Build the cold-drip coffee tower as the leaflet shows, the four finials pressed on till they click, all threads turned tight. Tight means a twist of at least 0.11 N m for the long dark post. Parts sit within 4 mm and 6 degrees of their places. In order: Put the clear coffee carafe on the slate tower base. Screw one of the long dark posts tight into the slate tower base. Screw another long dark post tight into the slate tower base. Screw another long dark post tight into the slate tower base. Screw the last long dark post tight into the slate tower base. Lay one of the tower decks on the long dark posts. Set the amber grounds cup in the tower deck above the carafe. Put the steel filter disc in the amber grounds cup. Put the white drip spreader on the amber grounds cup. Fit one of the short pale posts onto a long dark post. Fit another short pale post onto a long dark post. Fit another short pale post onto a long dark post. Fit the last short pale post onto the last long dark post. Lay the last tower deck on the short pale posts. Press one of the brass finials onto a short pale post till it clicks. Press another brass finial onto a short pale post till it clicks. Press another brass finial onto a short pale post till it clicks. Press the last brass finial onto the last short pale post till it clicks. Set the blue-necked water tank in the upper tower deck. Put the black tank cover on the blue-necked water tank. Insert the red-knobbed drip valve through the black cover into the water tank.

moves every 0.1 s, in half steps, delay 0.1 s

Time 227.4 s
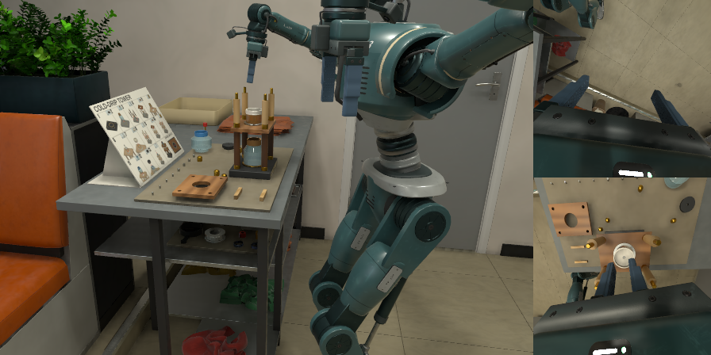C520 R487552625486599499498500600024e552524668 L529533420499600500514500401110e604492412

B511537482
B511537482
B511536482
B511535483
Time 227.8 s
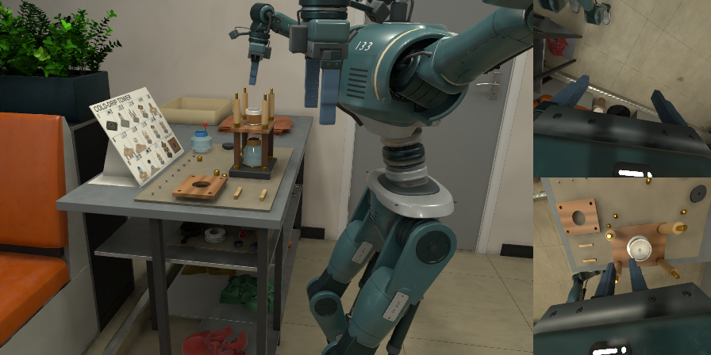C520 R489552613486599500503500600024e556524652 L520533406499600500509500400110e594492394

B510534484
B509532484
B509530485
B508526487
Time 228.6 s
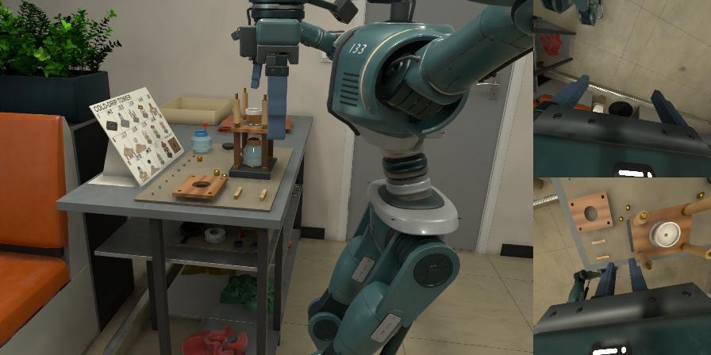C520 R492552595486599501512500599024e562524628 L505533387499600500500500400110e577492367

B502509496
B502505497
hold
hold
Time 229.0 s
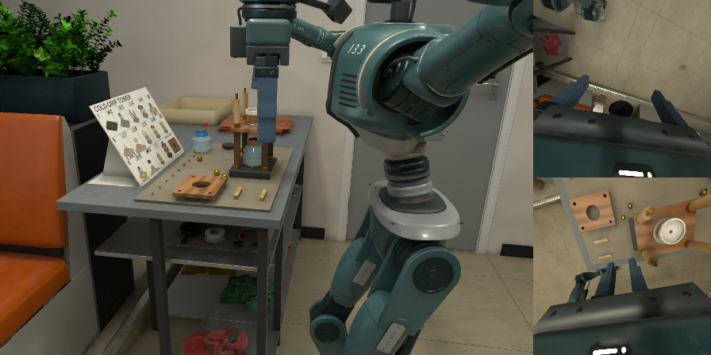C520 R492552593486599501513500599024e563524624 L503533384499600500499500400110e574492363

hold
hold
hold
hold
hold
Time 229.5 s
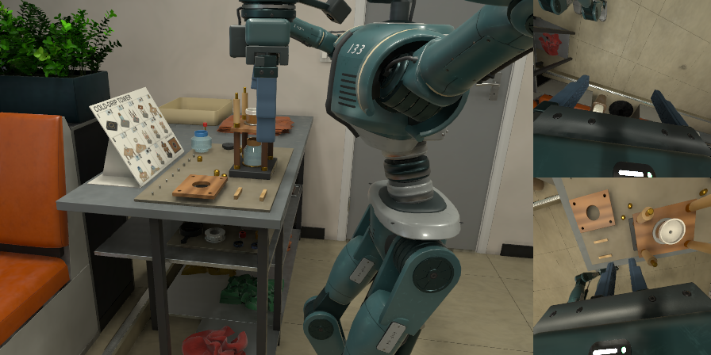C520 R492552593486599501513500599024e563524624 L503533384499600500499500400110e574492363

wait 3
B500501505
B501503518
B502505535
B503508549
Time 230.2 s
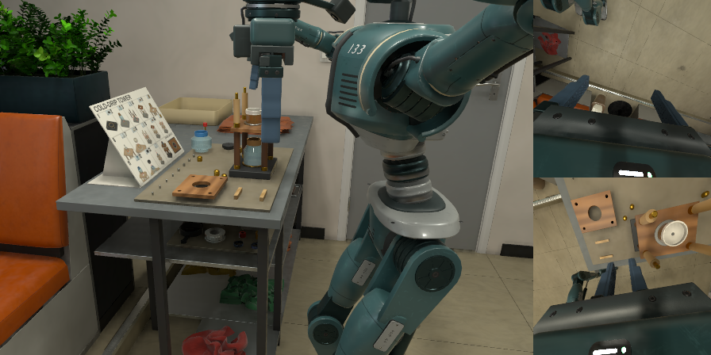C520 R489552591486599501511501599024e560524623 L505533382499600500501500400110e576492362

B503510559
B503510560
B503509556
B502507546
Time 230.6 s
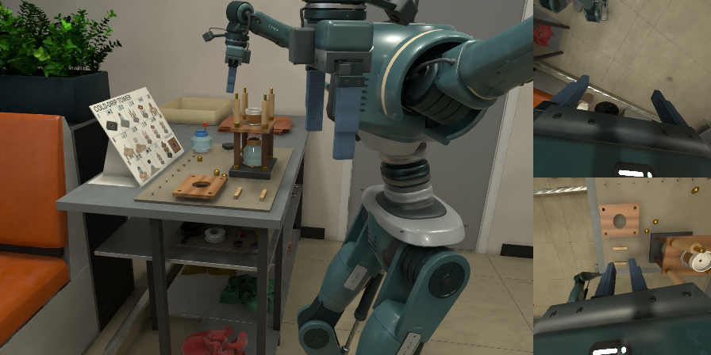C520 R470552567487599498492500600024e530524611 L525533366499600500520500402110e602492360

B501505530
B501502512
hold
hold
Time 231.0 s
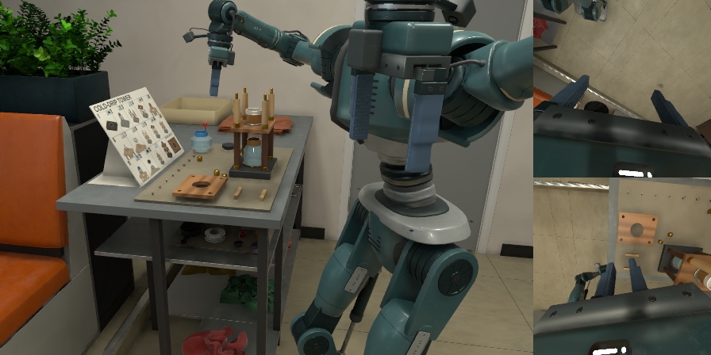C520 R464552557487599498484500599024e523524607 L534533360499600500528500404110e609492360

hold
hold
hold
hold
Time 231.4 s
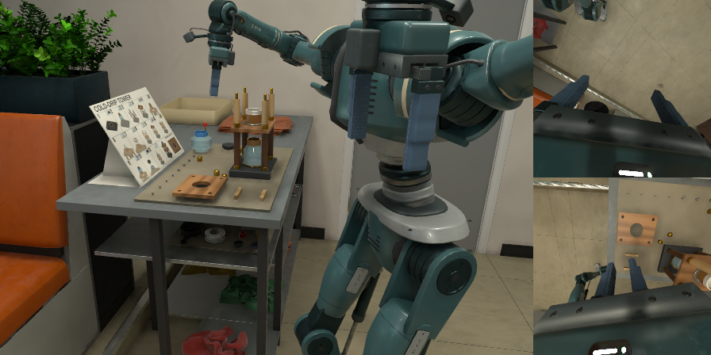C520 R464552558487599497484500599024e523524607 L534533361499600499528500404110e608492360

R500530507503482498500
R500562513505462496534
R497588520506448495500
R497604522509436496500
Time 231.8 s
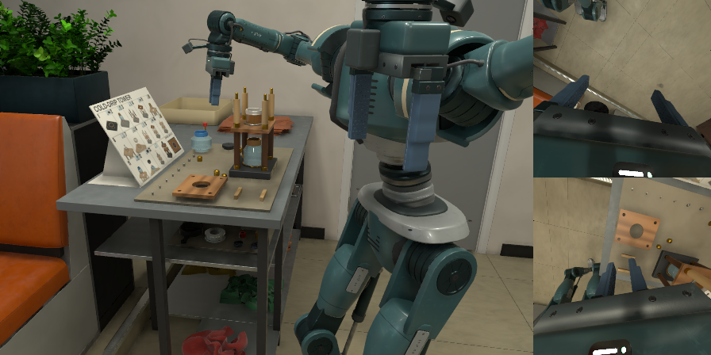C520 R464562560489599497465499594024e526524608 L534533361499600499528500404110e608492360

R498610524508432494500
R499612526508430494500
R498610527506432495500
R496610525505432494500
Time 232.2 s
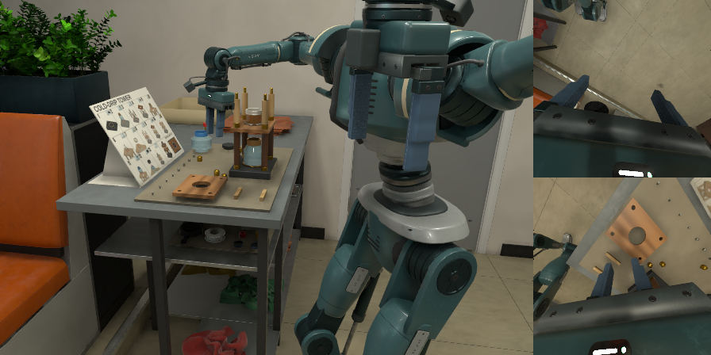C520 R463586565495600499423496564037e528524609 L534533361499600499528500404110e608492360

R497608522502434493500
R498602521502440496500
R499582516502458496500
R499556508502476499500
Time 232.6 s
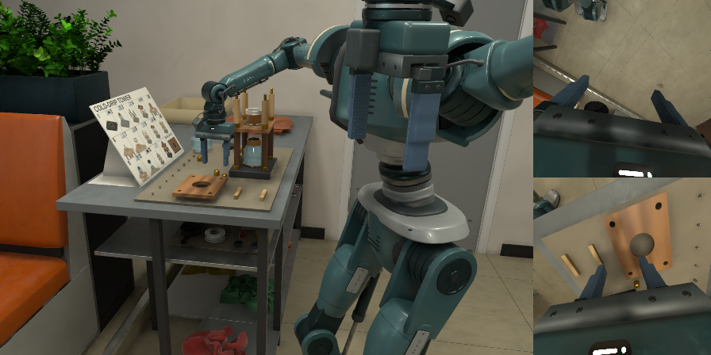C520 R463612570500600500402500520058e522528607 L534533361499600499528500404110e608492360

R500530503500488500500
hold
hold
hold
hold
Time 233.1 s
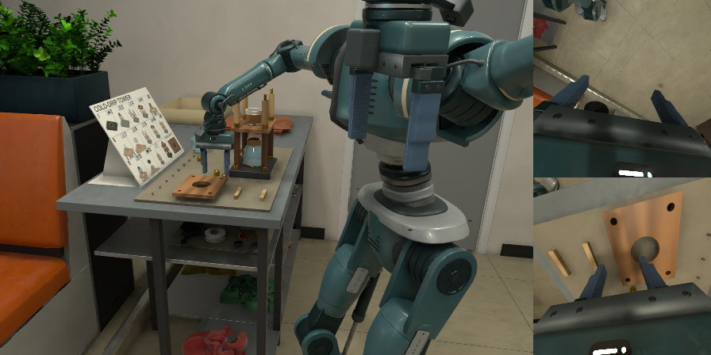C520 R463616570500600500401500515058e521529607 L534533361499600499528500404110e608492360

hold
R500500500
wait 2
R500522500
R497542500
R497548500
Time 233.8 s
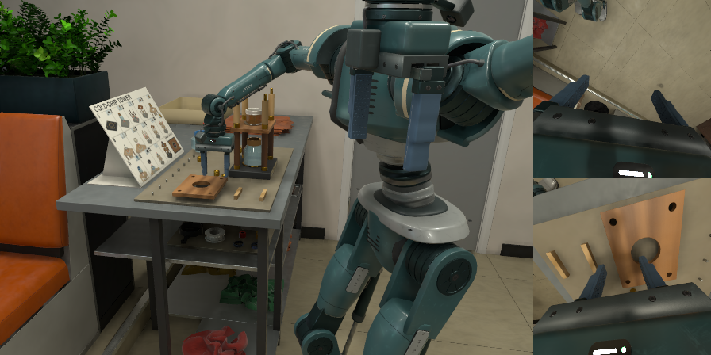C520 R463620570500600500401500515058e520530606 L534533361499600499528500404110e608492360

R500544500
R500532500500502500500
R500522500
R500510500
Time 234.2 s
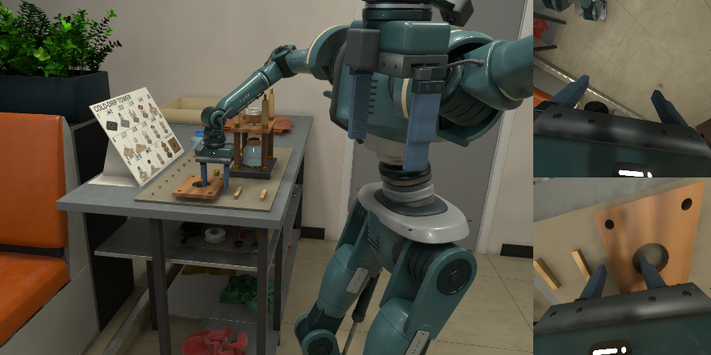C520 R462628570501600500401501516058e517533605 L534533361499600499528500404110e608492360

hold
hold
R500500500500500500460
R500500500500500500460
R500500500500500500460
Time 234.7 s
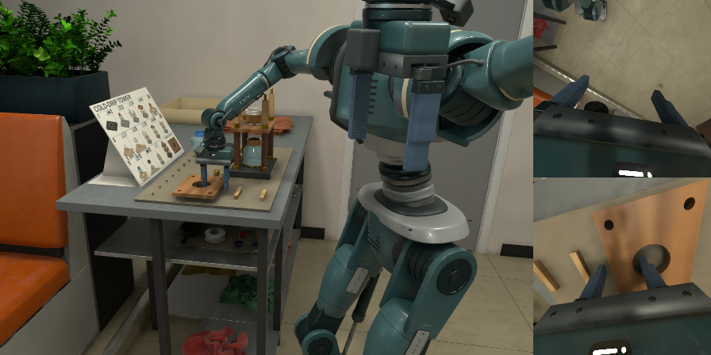C520 R463628570501600500401501516055e517533605 L534533361499600499528500404110e608492360

R500500500500500500460
R500500500500500500463
hold
hold
